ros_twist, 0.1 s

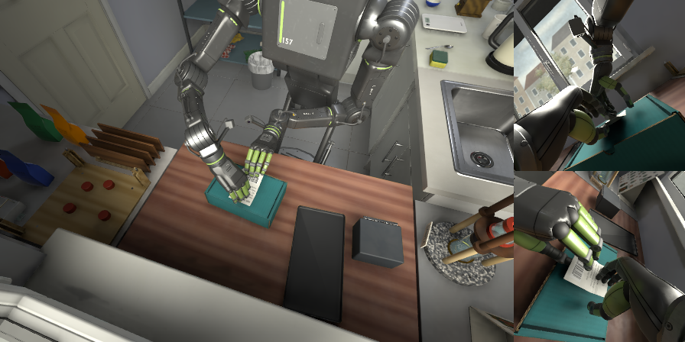R 486 -17 93, 0 -12 -99, 8 99 -12, 47, tips 15 16 124, 21 77 125, 4 78 125, -13 78 122, -27 81 109. L 420 4 114, 78 11 -61, -61 -8 -79, 23, tips 15 -27 124, 21 -65 126, 4 -64 125, -13 -65 122, -28 -67 109. Base. Camera 782 246 770, -47 -29 -83, -50 86 -1

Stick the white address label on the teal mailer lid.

right_twist: {linear: {x: 0.000, y: 0.000, z: 0.000}, angular: {x: 0.00, y: 0.00, z: 0.00}}
right_gripper: {position: 0.053}
right_thumb: {thumb_x: 0.000, thumb_y: 0.000, thumb_z: 0.000}
right_index: {index_x: 0.000, index_y: 0.000, index_z: 0.000}
right_middle: {middle_x: 0.000, middle_y: 0.000, middle_z: 0.000}
right_ring: {ring_x: 0.000, ring_y: 0.000, ring_z: 0.000}
right_little: {little_x: 0.000, little_y: 0.000, little_z: 0.000}
left_twist: {linear: {x: 0.000, y: 0.000, z: 0.000}, angular: {x: 0.00, y: 0.00, z: 0.00}}
left_gripper: {position: 0.021}
left_thumb: {thumb_x: 0.004, thumb_y: -0.009, thumb_z: 0.000}
left_index: {index_x: 0.000, index_y: 0.000, index_z: 0.000}
left_middle: {middle_x: 0.000, middle_y: 0.000, middle_z: 0.000}
left_ring: {ring_x: 0.000, ring_y: 0.000, ring_z: 0.000}
left_little: {little_x: 0.000, little_y: 0.000, little_z: 0.000}
cmd_vel: {linear: {x: 0.000, y: 0.000}, angular: {z: 0.00}}
